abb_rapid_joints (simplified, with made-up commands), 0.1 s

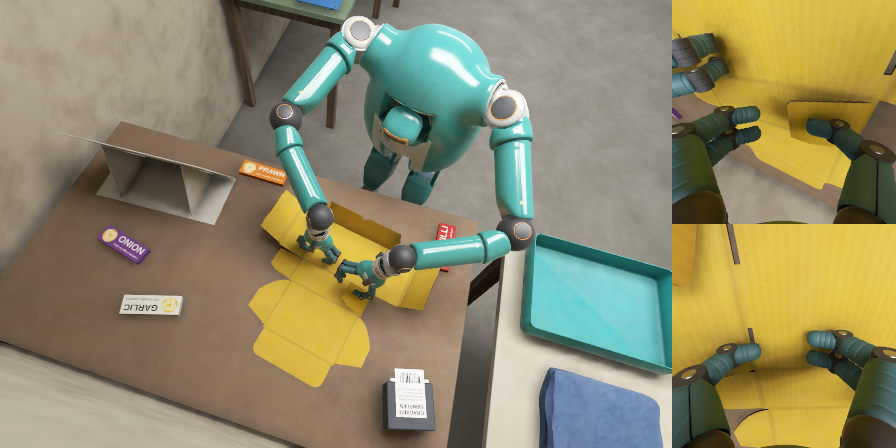R joints 87 27 -81 69 80 -75 -36, 531 -32 2, 3 0 -100, -12 99 0, 45, tips 0 -32 130, 12 30 130, -12 30 130. L joints 66 50 -60 89 72 -50 -40, 574 108 33, 33 -43 -84, 7 90 -43, 45, tips 0 31 131, 12 -31 131, -12 -31 130. Torso joints 464. Base. Camera 948 247 1146, -42 -22 -88, -56 83 5
T_ROB_R: MoveAbsJ [87.0,27.1,-81.1,68.6,80.3,-74.6,-36.2], v10, fine, tool0;
T_ROB_R: g_MoveTo 44.7;
T_ROB_R: Set_thumb [0.0,-31.8,129.6];
T_ROB_R: Set_index [11.5,29.9,129.8];
T_ROB_R: Set_middle [-11.5,30.2,130.3];
T_ROB_L: MoveAbsJ [65.9,50.1,-60.4,89.2,71.8,-50.4,-39.7], v10, fine, tool0;
T_ROB_L: g_MoveTo 44.7;
T_ROB_L: Set_thumb [0.0,31.0,130.7];
T_ROB_L: Set_index [11.5,-30.9,130.7];
T_ROB_L: Set_middle [-11.5,-30.8,130.3];
Set_torso [463.6];
Set_base [0.0,0.0,0.0];

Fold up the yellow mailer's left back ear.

T_ROB_R: MoveAbsJ [86.7,26.3,-81.7,67.5,79.7,-74.4,-36.1], v80, fine, tool0;
T_ROB_R: g_MoveTo 51.3;
T_ROB_R: Set_thumb [0.0,-32.3,130.1];
T_ROB_R: Set_index [11.5,36.0,134.5];
T_ROB_R: Set_middle [-11.5,35.2,133.3];
T_ROB_L: MoveAbsJ [64.1,49.8,-59.5,87.2,74.4,-47.6,-43.9], v150, fine, tool0;
T_ROB_L: g_MoveTo 45.9;
T_ROB_L: Set_thumb [0.0,32.0,130.6];
T_ROB_L: Set_index [11.5,-31.0,130.5];
T_ROB_L: Set_middle [-11.5,-31.0,130.4];
Set_torso [462.8];
